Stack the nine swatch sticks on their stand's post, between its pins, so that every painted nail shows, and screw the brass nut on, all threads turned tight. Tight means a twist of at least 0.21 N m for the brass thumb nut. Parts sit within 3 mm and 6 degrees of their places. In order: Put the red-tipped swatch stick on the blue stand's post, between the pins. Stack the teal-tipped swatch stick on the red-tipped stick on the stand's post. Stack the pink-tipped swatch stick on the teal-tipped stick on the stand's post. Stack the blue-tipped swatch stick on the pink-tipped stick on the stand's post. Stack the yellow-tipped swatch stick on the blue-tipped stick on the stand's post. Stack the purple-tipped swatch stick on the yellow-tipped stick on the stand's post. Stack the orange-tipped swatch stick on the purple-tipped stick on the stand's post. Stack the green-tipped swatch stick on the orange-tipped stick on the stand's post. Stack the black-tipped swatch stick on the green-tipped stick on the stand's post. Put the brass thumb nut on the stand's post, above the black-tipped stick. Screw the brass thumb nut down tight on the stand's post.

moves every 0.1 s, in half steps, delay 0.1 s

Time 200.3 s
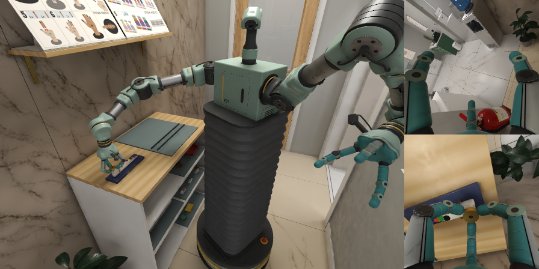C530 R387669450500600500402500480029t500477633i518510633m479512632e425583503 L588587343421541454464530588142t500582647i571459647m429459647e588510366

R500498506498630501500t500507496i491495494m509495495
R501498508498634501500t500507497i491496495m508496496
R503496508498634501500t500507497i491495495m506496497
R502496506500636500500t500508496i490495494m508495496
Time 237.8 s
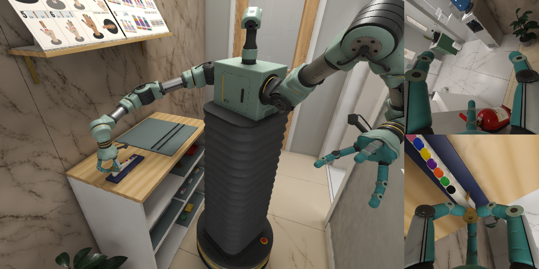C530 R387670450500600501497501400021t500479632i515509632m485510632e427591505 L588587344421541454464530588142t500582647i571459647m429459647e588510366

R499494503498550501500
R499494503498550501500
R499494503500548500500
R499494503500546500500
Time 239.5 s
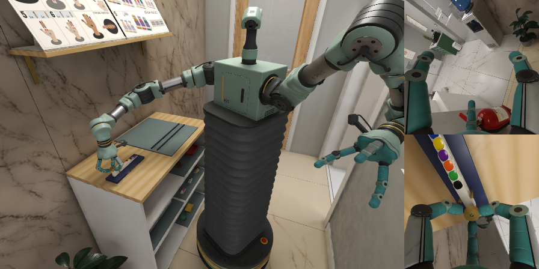C530 R387669450500600500541500409031t500474632i520511632m481513633e426589506 L588587343421541454464530588142t500582647i571459647m429459647e588510366

R503496501500366500500
R503496501500366500500i499500500
R503496501500366500500
R501498504500366500500i501501501m499500500
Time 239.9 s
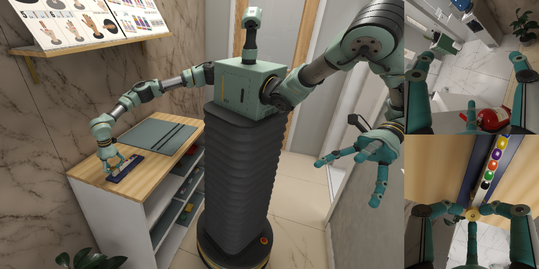C530 R387669450500600500597500475032t500474632i520511632m481513633e426587505 L588587343421541454464530588142t500582647i571459647m429459647e588510366

R501498504500366500500m498500500
R501496504500366500500
R501496502500366500500
R501496504500366500500
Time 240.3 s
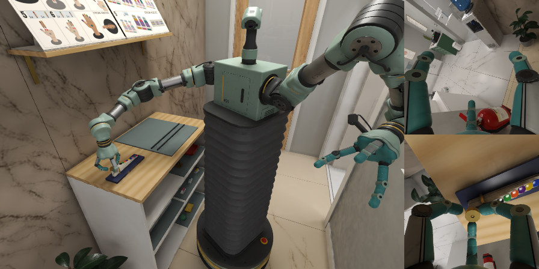C530 R387669450501600500586500552034t500474632i521512632m479513633e426585504 L588587343421541454464530588142t500582647i571459647m429459647e588510366

R501498504500366500500
R501498504500366500500
R503498501500366500500
R503496501500366500500
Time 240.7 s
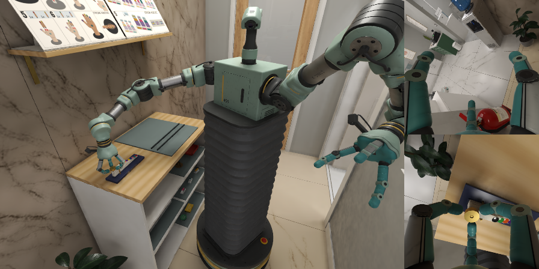C530 R387669450501600501523499597034t500474632i521512632m479513633e426584503 L588587343421541454464530588142t500582647i571459647m429459647e588510366

R501496504500366500500
R501498504500366500500
R501498504500366500500
R503498503500366500500
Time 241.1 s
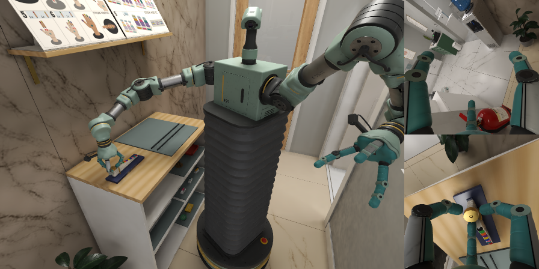C530 R387669450500600501455499589034t500474632i521512632m479513633e425583503 L588587343421541454464530588142t500582647i571459647m429459647e588510366

R503496501500366500500
R503498501500366500500
R501498504500366500500
R501498504500366500500
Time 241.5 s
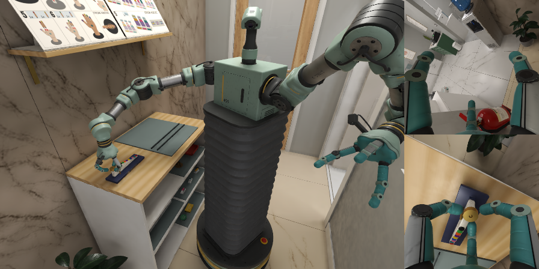C530 R387669450499600501405499531034t500474632i521512632m479513633e425582503 L588587343421541454464530588142t500582647i571459647m429459647e588510366

R501496504499372498500
R501496504500410500500
R501498504500452500500
hold
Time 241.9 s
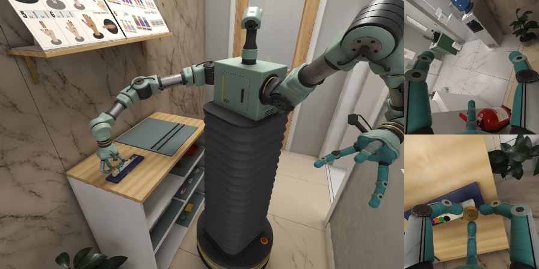C530 R387669450499600500406500465034t500474632i521512632m479513633e425581503 L588587343421541454464530588142t500582647i571459647m429459647e588510366

hold
hold
R503500501499502498500t500501500m500499500
R504504501499506498500t500503499i497498498m503497498
R504504501499508498500t500504500i497499500m503498500
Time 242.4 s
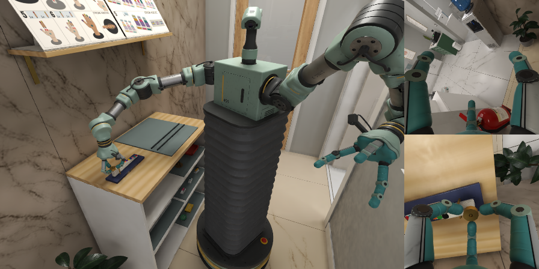C530 R387669450500600500407500463033t500475632i521512632m479512632e425582503 L588587343421541454464530588142t500582647i571459647m429459647e588510366

R503502501500512500500t500505500i496498500m504498500
R499498503500522500500t500504501i497498501m503498501
R499496503500534500500t500498501i496498501m504498501
R499496503500544500500i496498500m499500500
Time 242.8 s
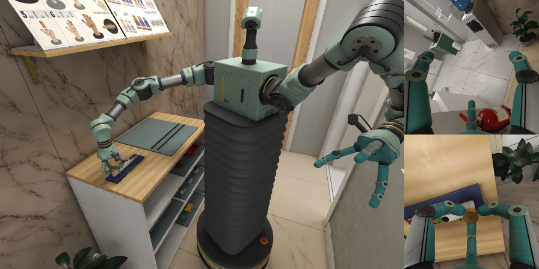C530 R387670450500600500403500474025t500478633i517510633m483510633e426582502 L588587344421541454464530588142t500582647i571459647m429459647e588510366

R499498503500548500500i498499500
R501498504500550500500t500505497i495497496m506496496
R502498506500548500500t500510495i490494493m512493493
R502496506500548500500t500511495i489494492m514492492
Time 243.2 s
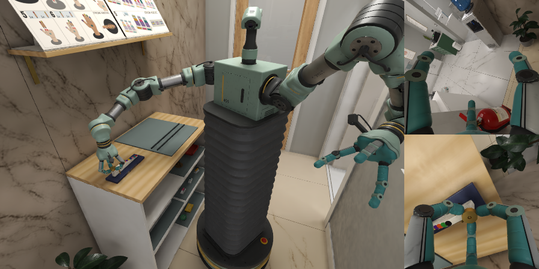C530 R387670450501600500400501499023t500478632i515508632m483510632e426583502 L587587343421541454464530588142t500582647i571459647m429459647e588510366

R501496504498548501500t500507496i492496494m509494494
R503496503498548501500t500507497m507493495
R503496503499548503500t500508496i490496494m508491494
R503496503500548500500t500509495i488495492m509490492
